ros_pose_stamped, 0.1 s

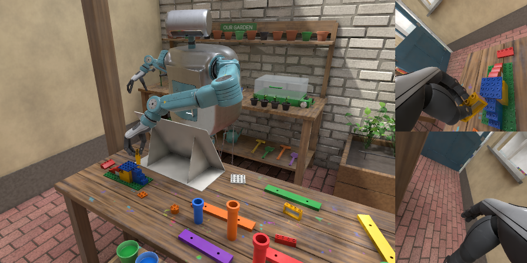R 96 -580 217, 0 0 -100, 97 -26 0, 96, tips 15 -12 123, 21 106 124, 4 106 125. L 507 150 162, -1 0 -100, -88 48 1, 9, tips 15 -34 124, 24 -58 125, 6 -58 125. Base. Camera 921 1029 654, -59 -70 -40, -76 65 -2
right_pose: {position: {x: 0.0963, y: -0.5801, z: 0.2171}, orientation: {x: 0.794, y: 0.609, z: 0.001, w: 0.000}}
right_gripper: {position: 0.0960}
right_thumb: {thumb_x: 0.0150, thumb_y: -0.0120, thumb_z: 0.1231}
right_index: {index_x: 0.0212, index_y: 0.1056, index_z: 0.1242}
right_middle: {middle_x: 0.0040, middle_y: 0.1063, middle_z: 0.1253}
left_pose: {position: {x: 0.5074, y: 0.1501, z: 0.1619}, orientation: {x: 0.510, y: -0.860, z: -0.004, w: 0.002}}
left_gripper: {position: 0.0090}
left_thumb: {thumb_x: 0.0150, thumb_y: -0.0343, thumb_z: 0.1239}
left_index: {index_x: 0.0240, index_y: -0.0582, index_z: 0.1252}
left_middle: {middle_x: 0.0061, middle_y: -0.0585, middle_z: 0.1251}
base: {forward: 0.0000, left: 0.0000, turn_left: 0.000}

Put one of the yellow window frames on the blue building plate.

right_pose: {position: {x: 0.0962, y: -0.5802, z: 0.2170}, orientation: {x: 0.794, y: 0.609, z: 0.001, w: 0.000}}
left_pose: {position: {x: 0.5131, y: 0.1334, z: 0.1628}, orientation: {x: 0.579, y: -0.815, z: 0.001, w: 0.002}}
left_gripper: {position: 0.0000}
left_thumb: {thumb_x: 0.0200, thumb_y: -0.0719, thumb_z: 0.1050}
left_index: {index_x: 0.0200, index_y: -0.0395, index_z: 0.1165}
left_middle: {middle_x: 0.0049, middle_y: -0.0395, middle_z: 0.1150}
base: {forward: 0.0000, left: 0.0001, turn_left: 0.000}
